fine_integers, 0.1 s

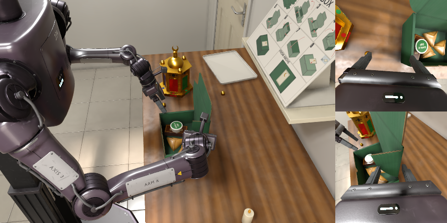R 546 36 1018, 24 77 -59, 95 -31 -3, 61. L 416 324 939, 43 -16 -89, 0 -98 18, 110. Base. Camera 393 -678 1796, 3 74 -67, 100 -8 -4
54601,3602,101786,-19547,-13948,-9630,6061,41575,32427,93897,28892,609,6530,10999,0,0,0

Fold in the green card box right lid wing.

54683,3645,101710,-19532,-13965,-9614,5761,41412,32474,93328,29172,527,6435,10989,2,-4,-1
